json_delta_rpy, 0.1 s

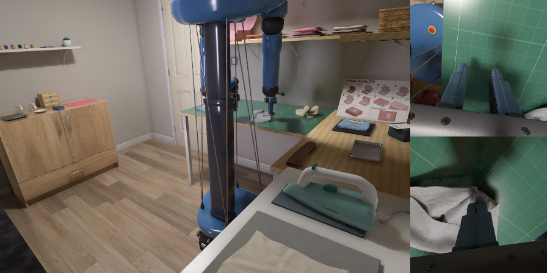R 460 -42 866, 0 0 -100, -65 -76 0, 2. L 360 221 872, 0 0 -100, 100 0 0, 32. Base. Camera -1204 -838 1380, 70 62 -36, 64 -76 -6

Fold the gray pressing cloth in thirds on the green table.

{"right": {"position": {"x": -7.7, "y": -5.5, "z": -2.9}, "rotation": {"roll": 0.1, "pitch": -0.1, "yaw": 3.6}, "grip": 0.06}}
